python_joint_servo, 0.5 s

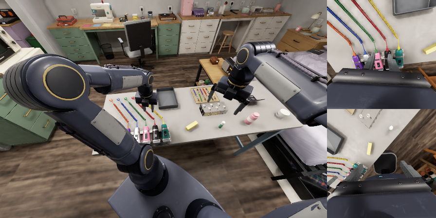R joints -35 36 8 69 -19 90 45, 444 31 1096, 0 0 -100, 0 -100 0, 110. L joints 25 -5 4 120 -21 59 20, 299 358 959, 0 0 -100, 52 -85 0, 36. Torso joints 471. Camera 32 47 1478, 49 37 -79, 60 -80 0
right.servo_j([-0.614, 0.621, 0.140, 1.196, -0.338, 1.575, 0.779])
right.gripper.move(0.110)
left.servo_j([0.433, -0.081, 0.063, 2.089, -0.374, 1.038, 0.354])
left.gripper.move(0.036)
torso.move(0.471)

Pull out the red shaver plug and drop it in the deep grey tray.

right.servo_j([-0.614, 0.620, 0.140, 1.197, -0.338, 1.574, 0.779])
left.servo_j([0.414, 0.048, 0.091, 2.246, -0.477, 0.790, 0.787])
